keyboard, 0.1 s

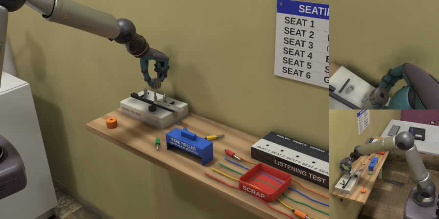R -76 572 1358, 3 100 2, 71 -3 70, 30, tips 15 25 124, 23 70 125, 6 69 125, -10 41 57, -21 40 52. Base. Camera 701, -3 45 89, 100 8 0

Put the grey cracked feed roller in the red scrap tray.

> d8 r1 s13 i1 e1 l2 x15 thumb -1 0 0
